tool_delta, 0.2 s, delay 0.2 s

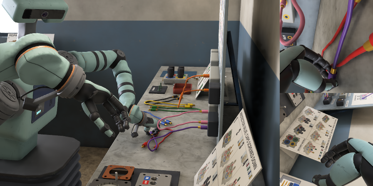R -50 272 690, 53 79 -31, 51 0 86, 27, tips 13 20 105, 18 59 106, 4 59 106. L 43 646 1582, -3 80 59, -97 13 -22, 12, tips 12 -26 105, 17 -53 106, 4 -49 106. Base. Camera 659, 0 28 96, 100 2 0

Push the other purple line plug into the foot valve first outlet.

R500500500500500500501t500500500i500501500 L501501502499500500488t502480492i500515495m500507497 B500500500
